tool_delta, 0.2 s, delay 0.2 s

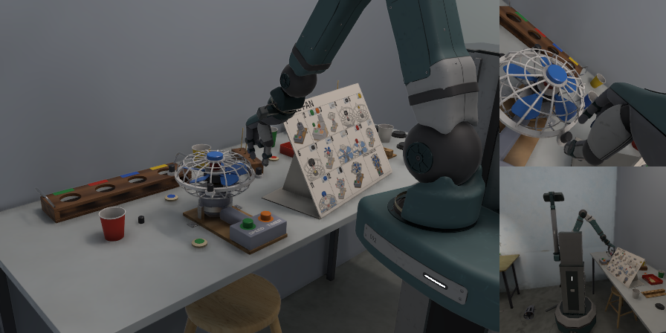R 29 418 1116, 0 100 0, -55 0 83, 21, tips 15 22 124, 15 71 125, 6 44 74. Base. Camera 580, 1 37 93, 100 -2 0

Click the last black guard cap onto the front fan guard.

R539519454500500491499t500501500i500500500m500500500 B500500500
